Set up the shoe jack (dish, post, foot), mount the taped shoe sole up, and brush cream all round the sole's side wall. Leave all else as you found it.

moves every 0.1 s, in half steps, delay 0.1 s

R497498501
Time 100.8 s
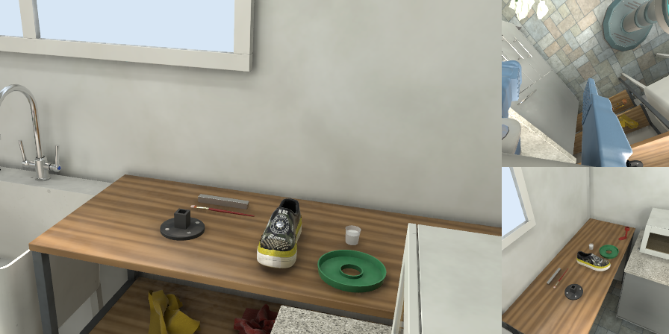C521 R374628387500600499459501591090e299512415

B502499501
B505496504
B511491509
B517486514
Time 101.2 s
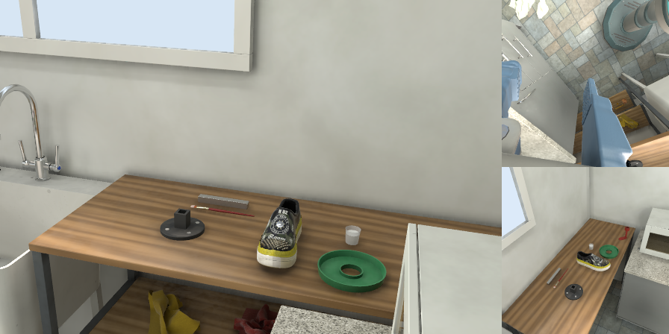C521 R376628388501600499459501591090e300512415

B523482518
B528479522
B533475526
R496496502 B537472530
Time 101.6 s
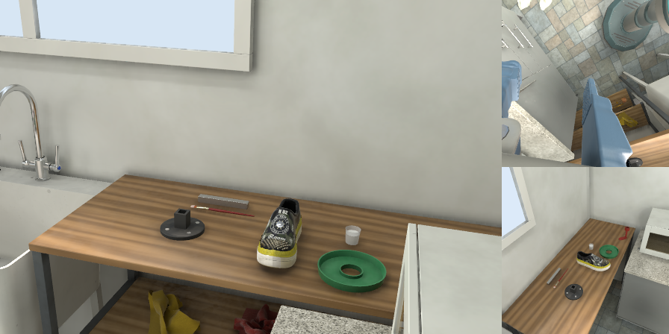C521 R392628392500600499453501588090e313512415

B541469533
B545466536
B549463539
B552461541
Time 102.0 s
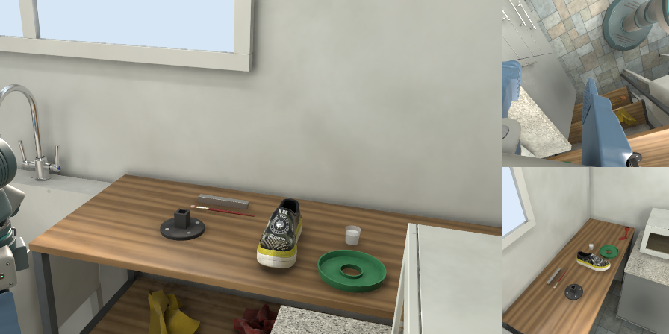C521 R417628403501600499444501583090e335512416

B555460543
B556459544
B557458545
B558457546
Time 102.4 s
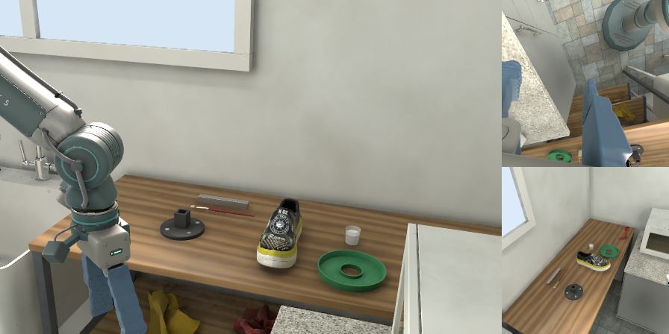C521 R449628420500600499434501575090e365512422

B558457546
B557458545
B556459544
B555460543
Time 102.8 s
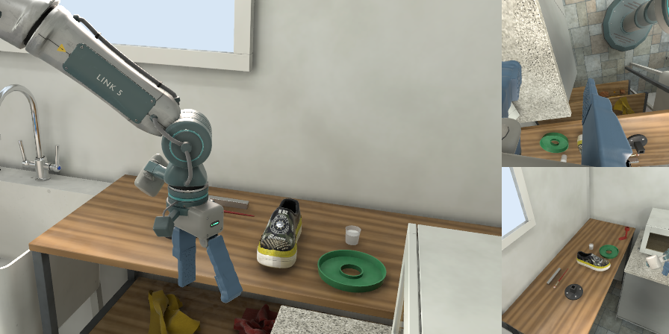C521 R482628444501600499423501564090e402512436

B553461541
B549463539
B545466536
B542469533
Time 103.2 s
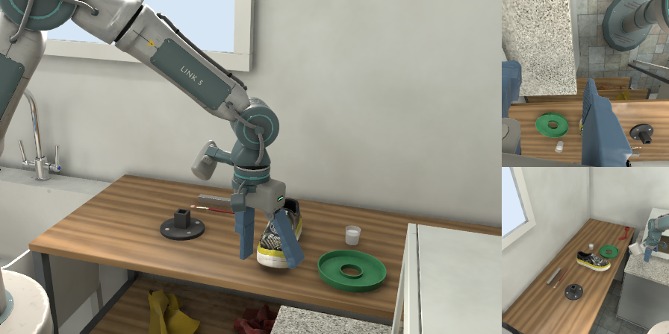C521 R503628464501600499417501555090e421512446

B538471530
B533474527
B528478523
B523483518
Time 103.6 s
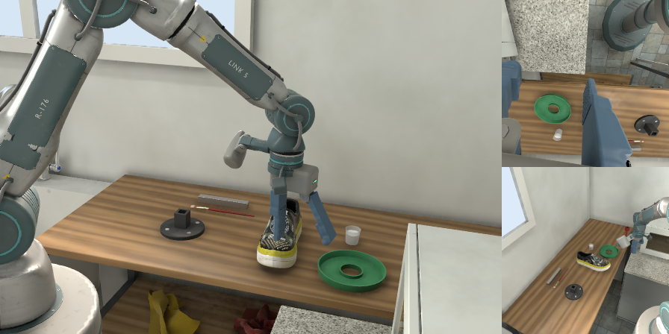C521 R518628482501600499412501548090e440512457

B518487514
B512491510
B506495505
hold
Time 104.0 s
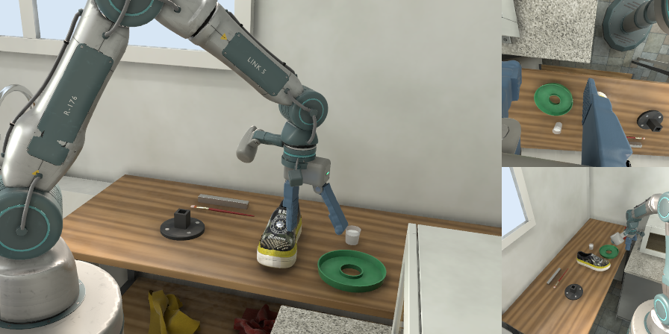C521 R524628491501600499410501544090e448511464

hold
hold
hold
R506510509501496503460
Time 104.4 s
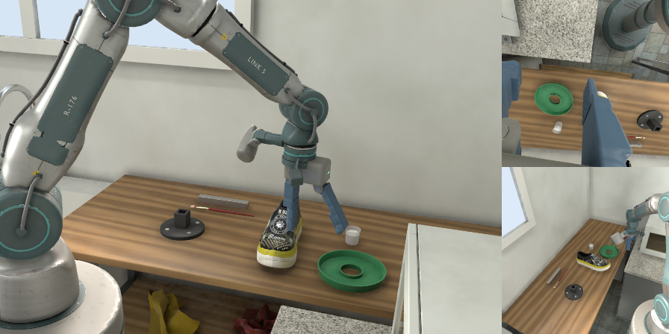C521 R524628491501600500410501544090e448512464

R513524520506492506460
R521540534523480512460
R525548542539468517460
R529546544547462516469
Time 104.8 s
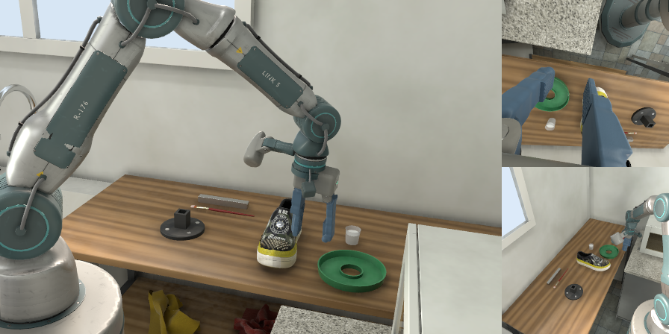C521 R528634497493599510406490534044e456516465

R528542546554462508500
R524540544558466501500
R524538544558470494500
R525538542561474486500
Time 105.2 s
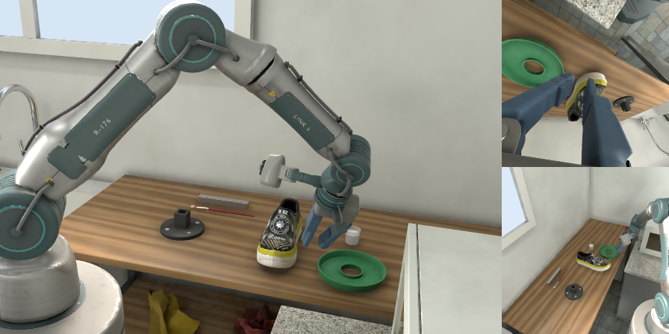C521 R534645506479588543403477499020e472528463

R527538543559476481500
R530546543554482478500
R529554544546488480500
R517550532527494487500
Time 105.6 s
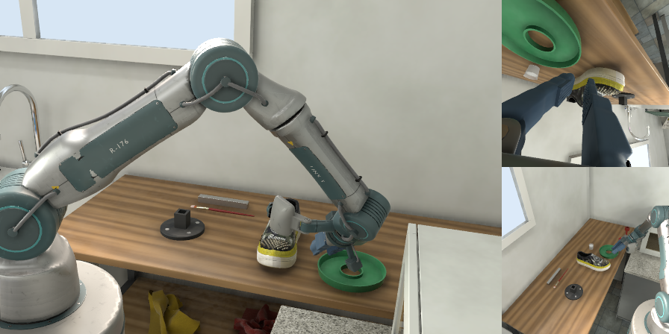C521 R540655516479567571403494476020e486543460

R506538520
R498516511501500498500
hold
hold
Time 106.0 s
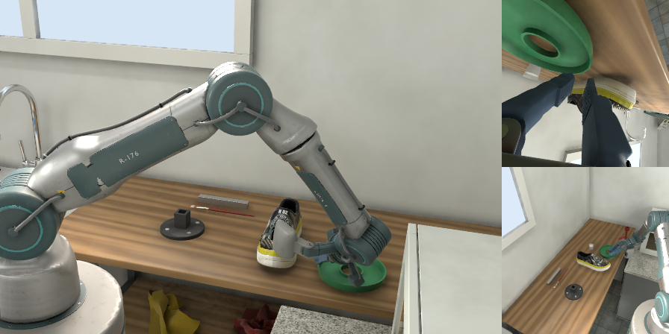C521 R542662520479562576404500474020e492552461

hold
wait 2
R497494498
hold
hold
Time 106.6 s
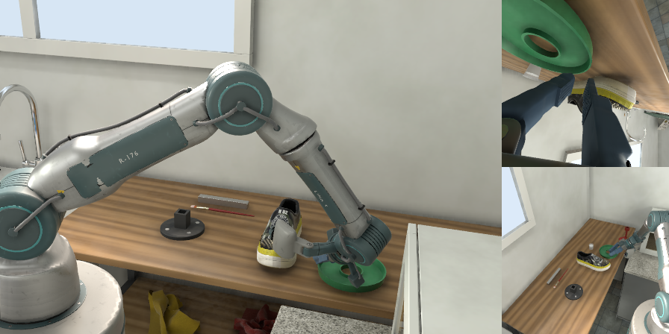C521 R542662520479562576403500474020e492552461

R496498500
hold
R496500500
R493506503
R491518506
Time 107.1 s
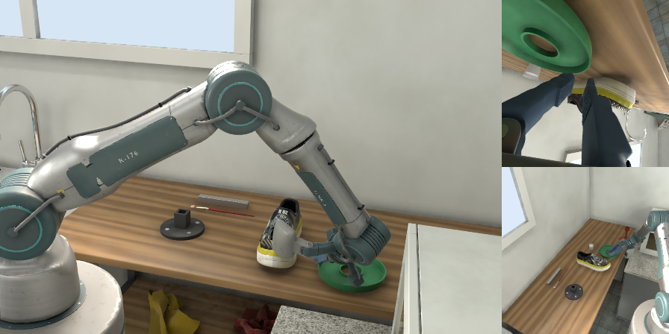C521 R542662520479562576403500474020e492552461

R492528509
R495530508501500498500
R496528510
R497520508
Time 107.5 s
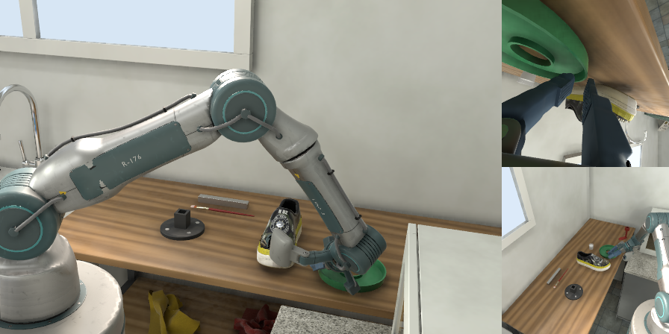C521 R541669522479561576403500474020e493556462

R500512504
R501506503
hold
hold
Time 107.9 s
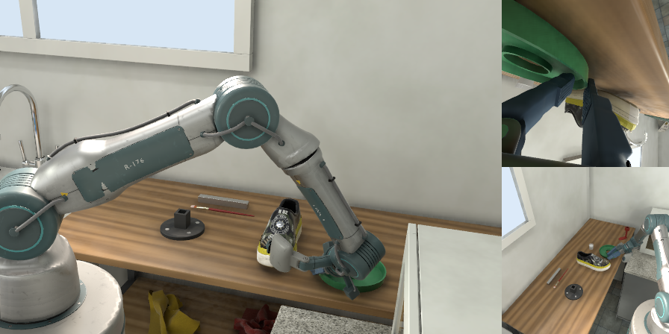C521 R541672523480561576403500474020e495559463

R497496501500500500480
hold
hold
hold
hold
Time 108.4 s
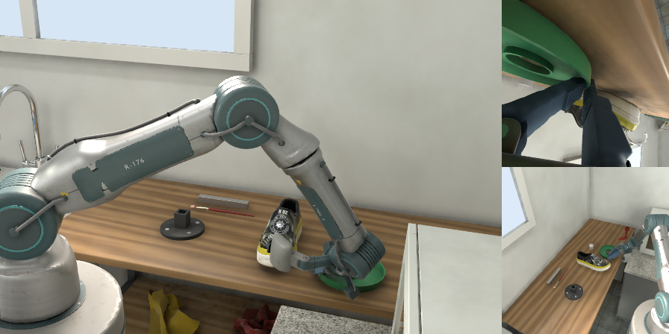C521 R541672524479561576403500474003e495559463

R498490499
R498480499
R497460498
R497440498501498498500
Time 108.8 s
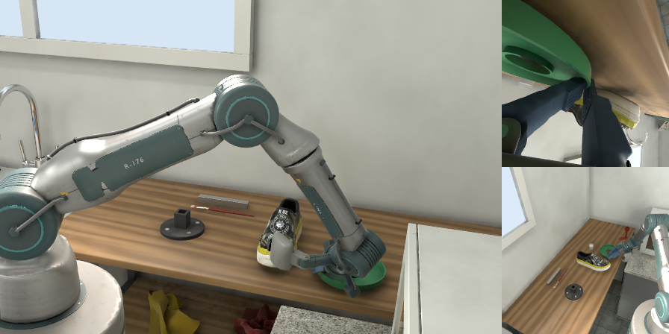C521 R542670524479561576403500474003e494558463

R497416498501492498500
R493402500500486500500
R474400507500478500500
R450412516500470500500
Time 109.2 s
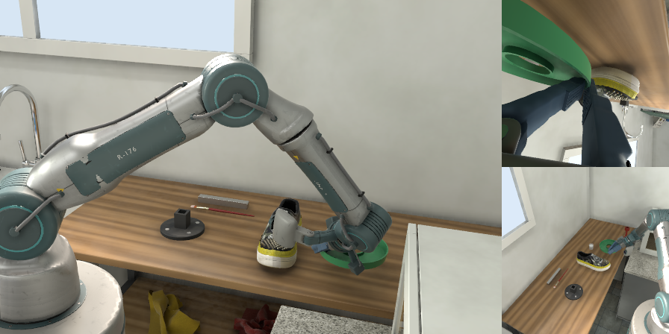C521 R541654523476562575405500469003e489548462

R426436524500462500500
R405458530502458501500
R396476533502458501500
R393486534503458499500
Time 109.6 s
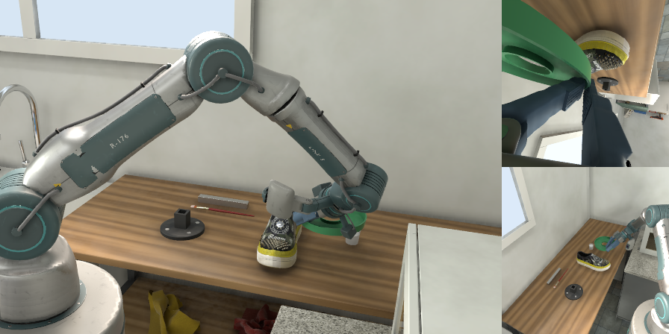C521 R526640528457562566416500445003e482540467

R393492531501456498500
R393496531500456500500
R394498532500458500500
R394500532502458501500
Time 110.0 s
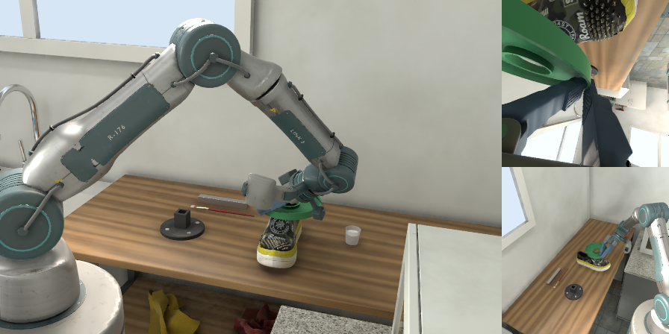C521 R504638535438562549438500422003e476536476

R395498531502458501500
R395496531500458500500
R397498532500458500500
R398500530500460500500
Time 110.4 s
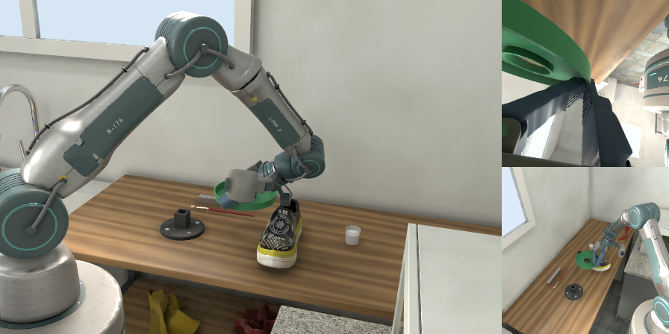C521 R481638542426562527466500406003e469535488

R398506530502464501500
R404512529502470501500
R427532522500480500500
R453550515501488498500
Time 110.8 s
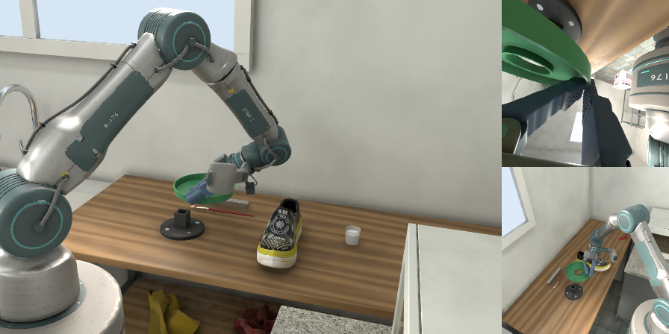C521 R459640549421561505493500400003e461534499

R478552505
R493544500502498501500
R499528497
R500516500501500498500
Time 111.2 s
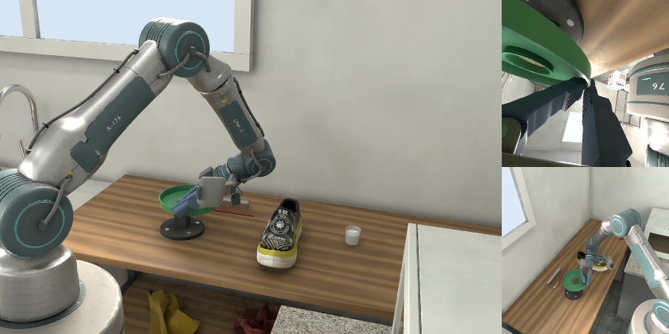C521 R453651551421561500499500400003e461540506

R498506499
hold
hold
hold
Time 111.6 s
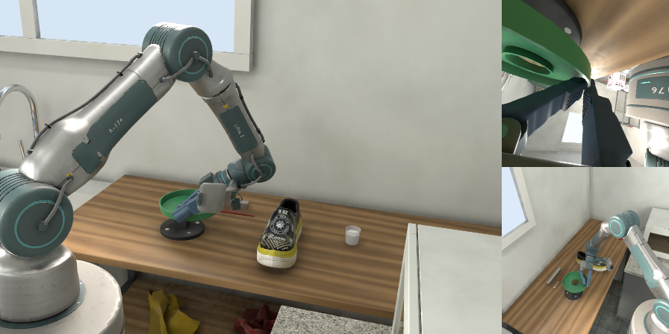C521 R453654551421561500499500400003e462542506

R496498500
R492502502
R489504502
R489502502
R491502504
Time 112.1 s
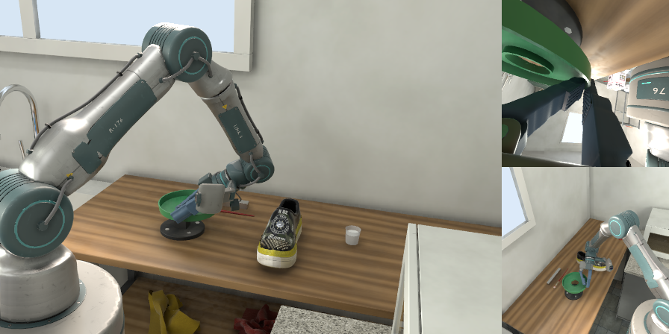C521 R452655551421561500500500400003e461542507

R491502504
R489502502
R489502502
R490504501
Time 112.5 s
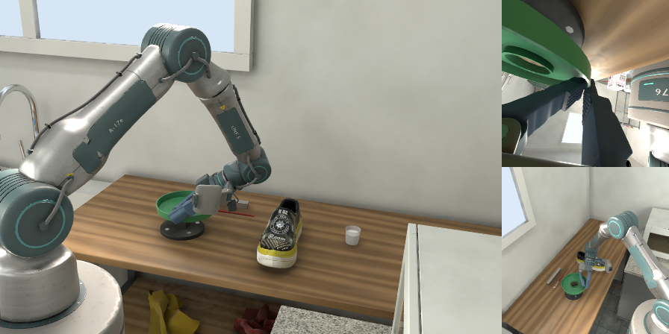C521 R450656552421561500499500400003e461542508

R490504501
R489502502
R489502502
R492504502
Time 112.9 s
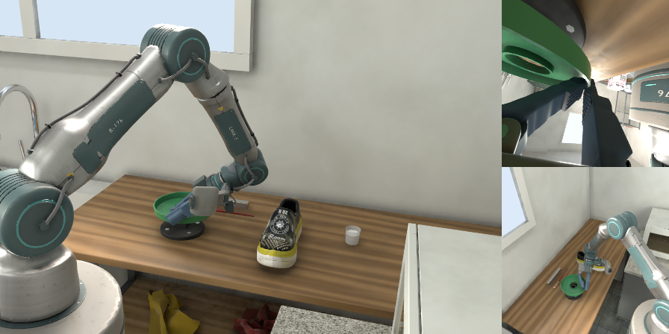C521 R448657553421561500499500400003e460543509

R494506501
R498508499
R498508499
R498508499
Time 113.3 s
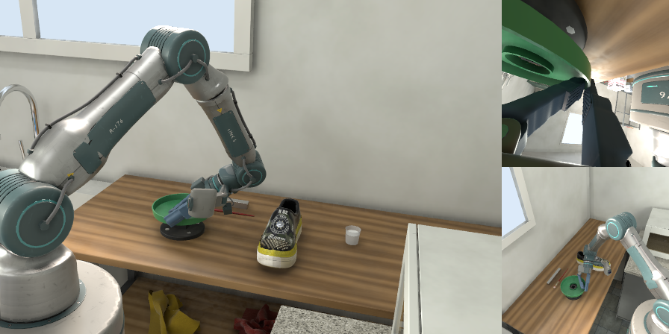C521 R448659553421561500500500400003e461544510

R498508499
R498508499
R498508499
R498508499
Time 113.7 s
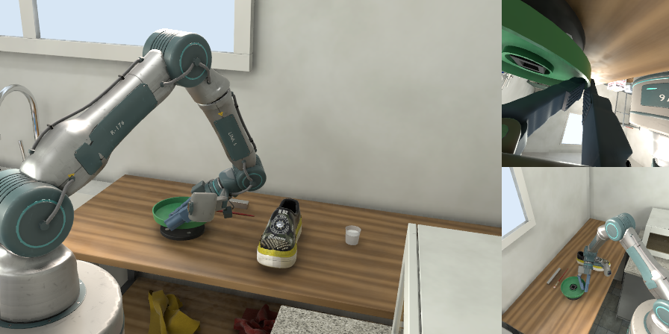C521 R448661553421561500499500400003e462546511

R498508499
R498508499
R498508499
R498508499
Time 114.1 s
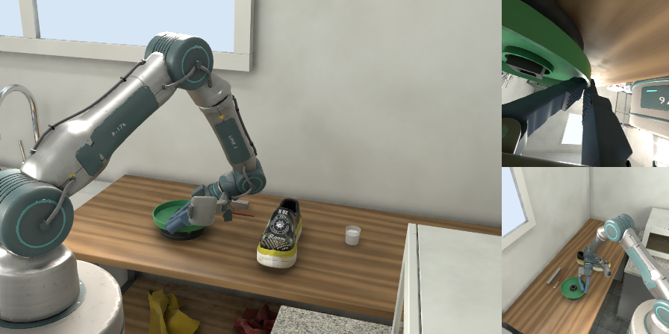C521 R448663553421561500499500400003e462547511

R498508499
R498508499
R498508499
R497508498
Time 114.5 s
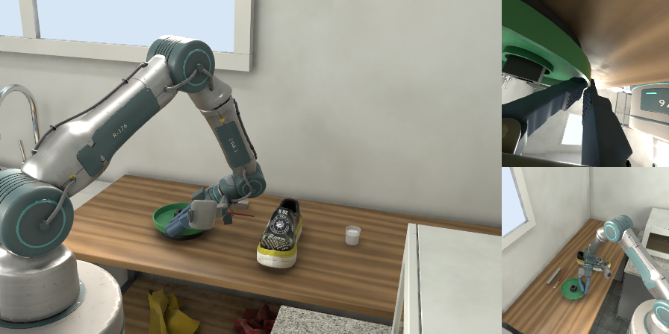C521 R448666553421561500500500400003e463549512

R497508498
R498508499
R498508499
R498506499
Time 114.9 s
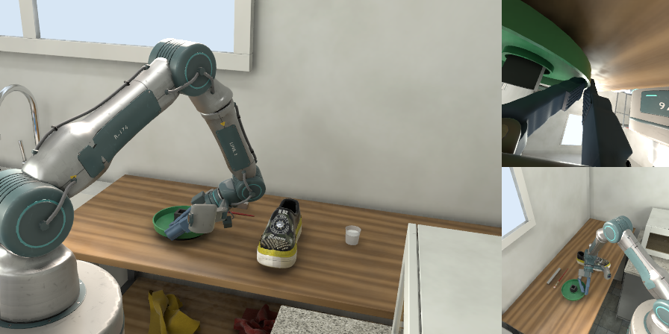C521 R448668553421561500499500400003e463550513

hold
hold
R498498499
hold
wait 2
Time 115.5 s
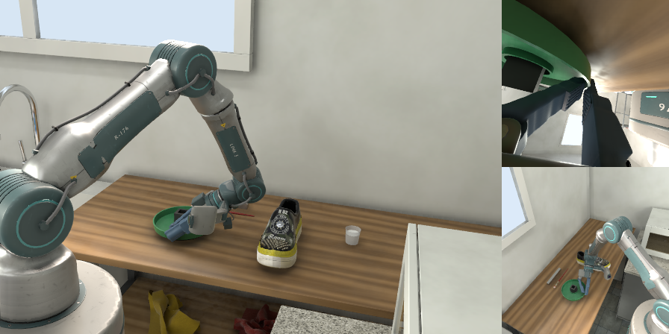C521 R448669553421561501500500400003e464551513

hold
hold
hold
hold
R498498499500500500530
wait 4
